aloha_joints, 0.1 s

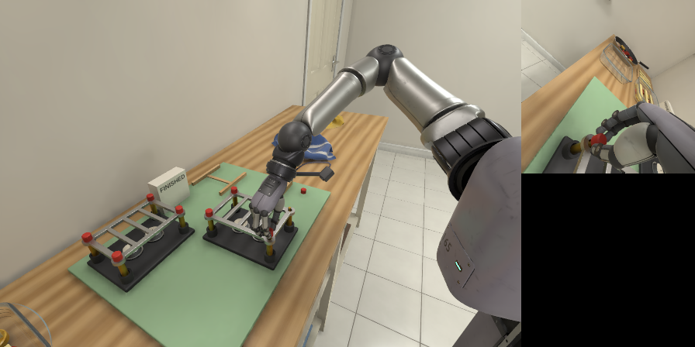R joints 136 54 37 125 -67 -29 -12, 418 -78 115, 0 1 -100, 47 88 0, 11, tips 13 28 105, 20 51 106, 6 52 105, -8 36 47. Torso joints 779. Base. Camera 329 312 497, 22 -83 -51, -97 -25 -2
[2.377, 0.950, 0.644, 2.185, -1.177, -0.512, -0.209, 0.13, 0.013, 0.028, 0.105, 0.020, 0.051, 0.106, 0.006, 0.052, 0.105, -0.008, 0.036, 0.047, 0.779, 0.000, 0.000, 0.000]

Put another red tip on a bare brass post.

[2.365, 0.942, 0.632, 2.186, -1.194, -0.490, -0.203, 0.00, 0.014, 0.038, 0.102, 0.019, 0.044, 0.104, 0.005, 0.047, 0.104, -0.008, 0.035, 0.047, 0.779, 0.000, 0.000, 0.000]
